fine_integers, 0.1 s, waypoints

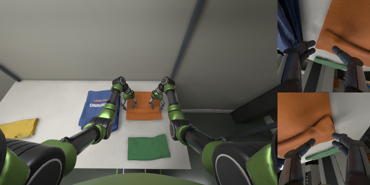R 498 -146 858, -51 -3 -86, -25 -95 18, 44, tips 0 -31 146, 12 30 147, -12 30 146. L 500 80 858, -51 4 -86, 23 -96 -18, 44, tips 0 31 146, 12 -30 147, -12 -29 146. Base. Head 0 57. Camera 106 0 1705, 54 0 -84, 0 -100 0
49802,-14558,85847,28967,-4361,-7907,4352,0,-3098,14556,1152,2965,14687,-1151,2964,14638,49981,8046,85792,-28935,-4167,7889,4372,0,3122,14560,1152,-2971,14676,-1152,-2948,14649,0,0,0,6,10000

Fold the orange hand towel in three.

47786,-15385,86657,29589,-3809,-4568,4344,0,-3089,14561,1151,2955,14694,-1151,2993,14627,47943,8074,86609,-29626,-3667,4511,4374,0,3114,14564,1151,-3062,14662,-1152,-3054,14632,-5,-18,5,-75,10015
